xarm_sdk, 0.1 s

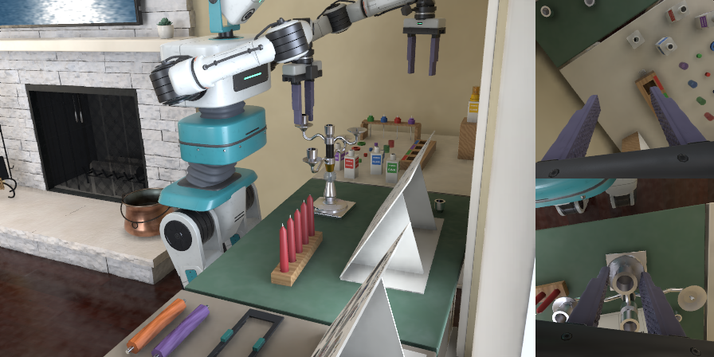R 250 119 1064, 0 0 -100, 28 96 0, 41. L 520 480 1159, 0 0 -100, -92 39 0, 70. Base. Camera 857 -1291 1426, -44 83 -34, 89 45 -5
right.set_servo_cartesian([249.5, 118.8, 1064.1, -179.9, 0.0, 163.5])
right.set_gripper_position(275)
left.set_servo_cartesian([520.2, 479.7, 1159.3, 179.8, -0.2, -112.9])
left.set_gripper_position(462)
base.move(0.0, 0.0, 0.0)

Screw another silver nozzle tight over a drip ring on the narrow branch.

right.set_servo_cartesian([248.5, 118.8, 1064.1, -179.9, 0.0, 190.5])
left.set_servo_cartesian([520.3, 479.4, 1159.1, 179.8, -0.2, -112.9])
base.move(-0.1, 0.0, 0.0)
